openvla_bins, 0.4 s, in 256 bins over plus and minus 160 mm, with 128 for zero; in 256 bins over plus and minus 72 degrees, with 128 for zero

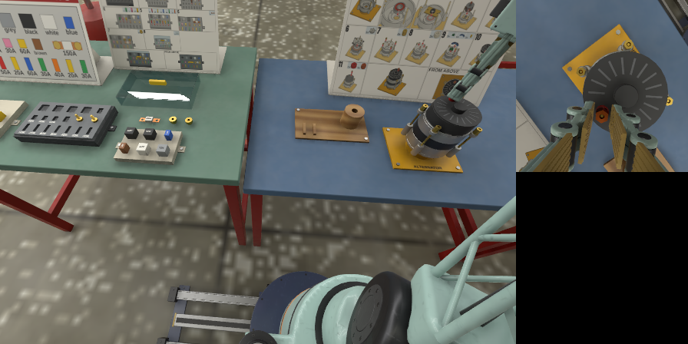R 563 -229 641, 0 52 86, -75 57 -34, 23. Base. Camera 1443, 0 -53 -85

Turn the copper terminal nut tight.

128 128 128 128 128 127 1 128 128 128
